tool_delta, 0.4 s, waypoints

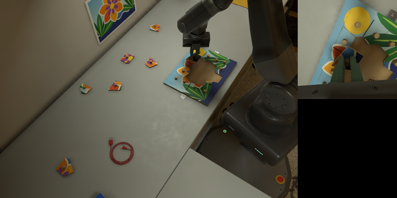R 141 866 803, -1 100 0, 100 1 -8, 11. Base. Camera 937, -6 83 55, 100 8 0

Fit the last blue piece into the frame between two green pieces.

R435574500499499499489 B500500500
